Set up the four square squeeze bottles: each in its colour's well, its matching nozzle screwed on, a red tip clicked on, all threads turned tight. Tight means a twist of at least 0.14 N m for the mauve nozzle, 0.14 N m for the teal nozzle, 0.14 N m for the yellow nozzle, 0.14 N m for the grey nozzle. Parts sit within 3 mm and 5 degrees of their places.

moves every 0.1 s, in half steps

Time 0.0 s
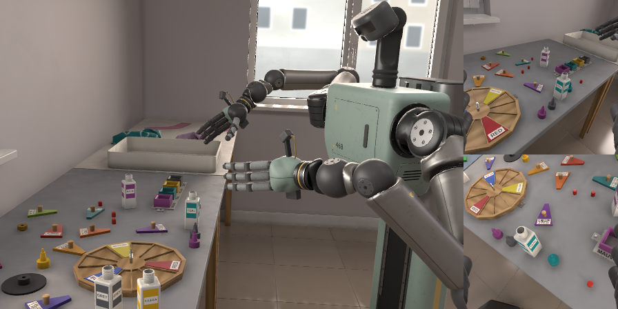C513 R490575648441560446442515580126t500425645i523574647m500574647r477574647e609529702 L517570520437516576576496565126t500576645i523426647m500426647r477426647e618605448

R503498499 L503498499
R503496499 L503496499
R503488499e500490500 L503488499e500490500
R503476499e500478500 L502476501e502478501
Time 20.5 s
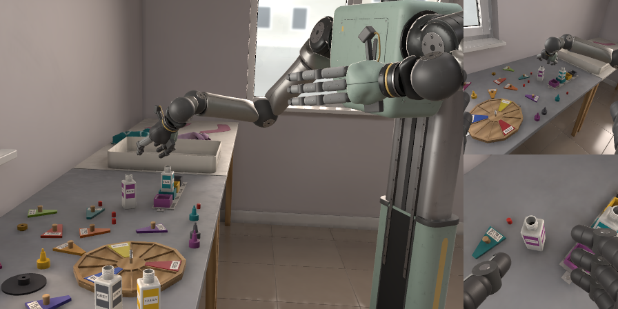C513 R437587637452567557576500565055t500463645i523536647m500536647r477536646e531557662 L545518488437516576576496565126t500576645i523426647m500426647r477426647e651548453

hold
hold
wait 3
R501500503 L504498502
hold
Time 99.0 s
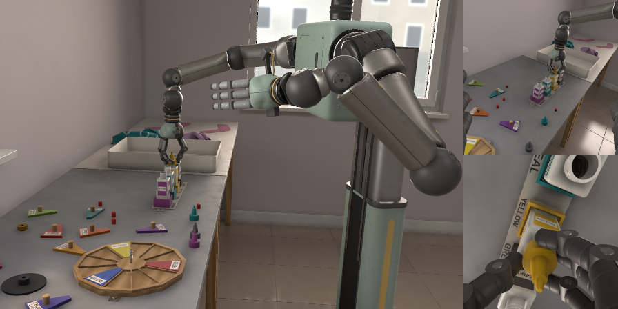C513 R446610703499600501408499461029t500475645i523505644m500522651r477505644e508513734 L509529541451516585586496550126t500576645i523426647m500426647r477426647e608559488

Rt500501499i500502500m500502500r500502500
hold
Rt500497499i500505500m500504499r500505500
Rt500492500i500512502m500506498r500512502
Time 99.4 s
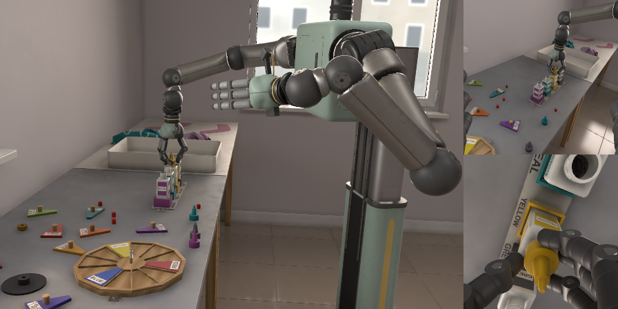C513 R446610703499600501408499461031t500475645i523507644m500524650r477507644e508513734 L509529541451516585586496550126t500576645i523426647m500426647r477426647e608559488

R501496498t500489500i500519502m500509496r500519502
Rt500490500i500519502m500506497r500519502
Rt500494500m500503498
Rt500498501
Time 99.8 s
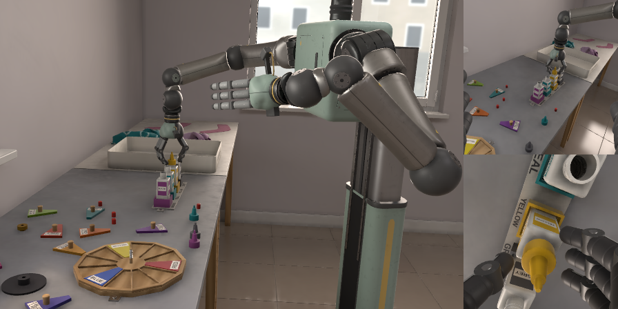C513 R446610703499600501408499461048t500465645i523527646m500531647r477527646e508513734 L509529541451516585586496550126t500576645i523426647m500426647r477426647e608559488

Rt500501500i500504500m500499499
Rt500502500m500499500
R503488499t500503500r500501500
R503470499t500503500
R501442498500488500500
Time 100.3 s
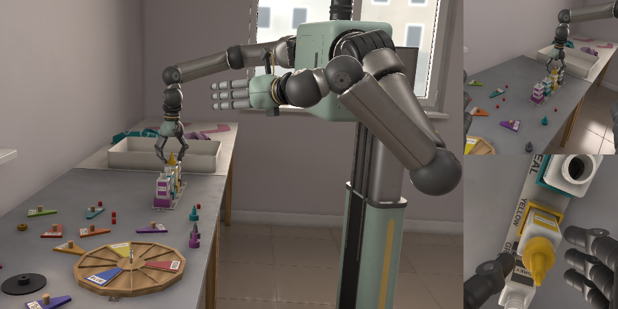C513 R446607703499600501408499461045t500467645i523530646m500530647r477529646e508512735 L509529541451516585586496550126t500576645i523426647m500426647r477426647e608559488

R500412496500464500500e500454504
R500404484500444500500e494438499
R494412469500434500500e483436486 Le501496498
R487432452501430498500e469440470
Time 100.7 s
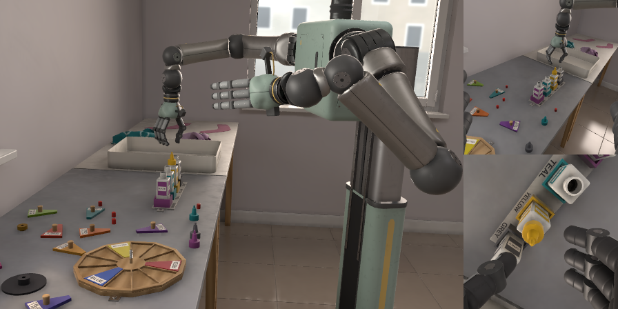C513 R445588699498600500429499430044t500468645i523530646m500530647r477529646e508500735 L509529541451516585586496550126t500576645i523426647m500426647r477426647e608558488

R482452436501424498500e460436456
R482470424501416498500e453440443
R484484416500408500500e454460441
R495498413500404500500e459480446
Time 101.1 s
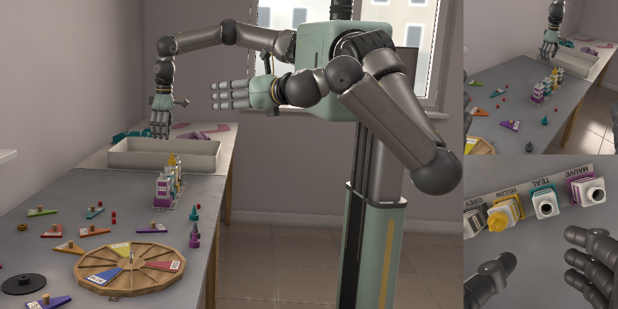C513 R440581683499600501484500401044t500468645i523530646m500530647r477529646e499489724 L509529540451516585586496551126t500576645i523426647m500426647r477426647e608558488

R507508415500402500500e465488451
R520514417500402500500e471492457
R529520420500402500500e475494462
R540524422498402499500e476496460
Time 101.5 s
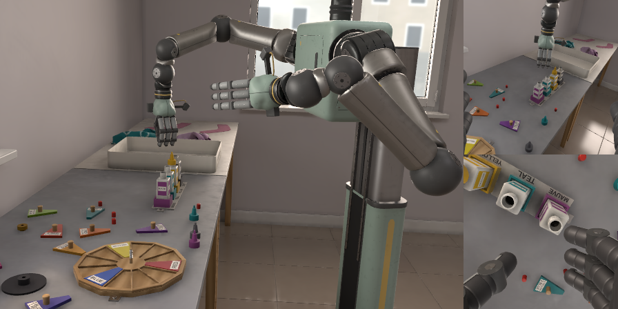C513 R443584664499600501557502418044t500468645i523530646m500530647r477529646e492486714 L509529540451516585586496550126t500576645i523426647m500426647r477426647e608558488

R550528425498402499500e478506465
R559534425500402500500
R567542427500402500500
R571550431498404499500
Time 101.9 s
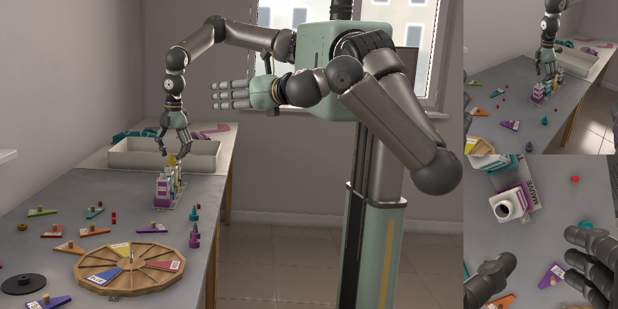C513 R455592647499600501598501479044t500468645i523530646m500530647r477529646e486488705 L509529540451516585586496550126t500576645i523426647m500426647r477426647e608558488

R573558437498406499500
R567568443498408499500e474524443
R560582453498410499500e476542448
R544586465497420501500e482564458
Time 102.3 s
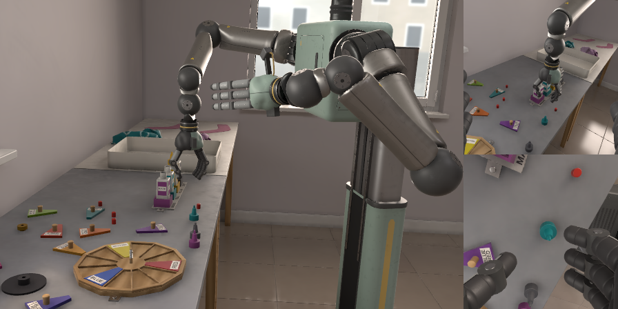C513 R469608634499600501588500548044t500468645i523530646m500530647r477529646e481495694 L509529540451516585586496550126t500576645i523426647m500426647r477426647e608558488

R527580480497436501500e488562471
R515564492500452500500e495556484 Le496500498
R508542498500470500500e499544497
R504522502499486502500
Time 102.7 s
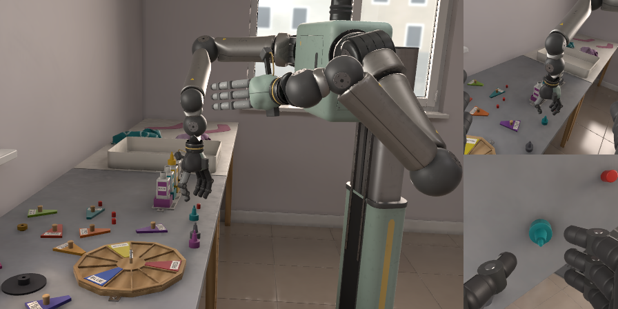C513 R473622630500600501564500577044t500468645i523530646m500530647r477529646e479507690 L509529540451516585586496550126t500576645i523426647m500426647r477426647e608559488

R501508503499494502500
hold
hold
hold
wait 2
